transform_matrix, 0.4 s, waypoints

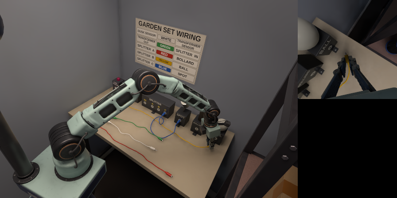R 497 -511 61, 15 -22 -96, -81 -58 0, 13. Base. Camera -257 -420 857, 74 29 -60, 40 -91 6
matrix: 0.561 -0.814 0.151 0.497 -0.784 -0.581 -0.217 -0.511 0.265 0.004 -0.964 0.061; gripper: 0.013
base: 0.000 0.000 0.000

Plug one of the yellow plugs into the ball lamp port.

matrix: 0.767 -0.605 0.216 0.508 -0.583 -0.796 -0.160 -0.514 0.269 -0.003 -0.963 0.063; gripper: 0.000
base: -0.001 0.000 0.000
